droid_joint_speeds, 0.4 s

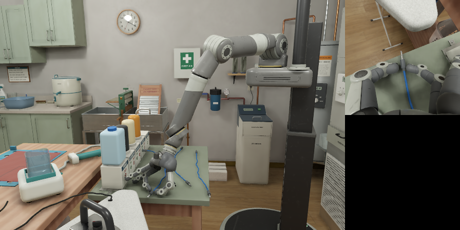R joints -61 87 -16 78 -35 -35 129, 461 572 736, 18 57 -80, 98 -17 10, 17, tips 0 -21 157, 30 125 157, 0 19 160, -30 125 157. Torso joints 941. Camera -16 1428 1276, 40 -89 -21, -92 -40 -2

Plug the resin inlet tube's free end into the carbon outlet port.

[0.00, 0.00, 0.00, 0.00, 0.00, 0.00, 0.00, 0.95, 0.000, 0.011, 0.002, 0.000, 0.000, 0.000, 0.000, -0.013, 0.000, 0.000, 0.000, 0.000, 0.000]
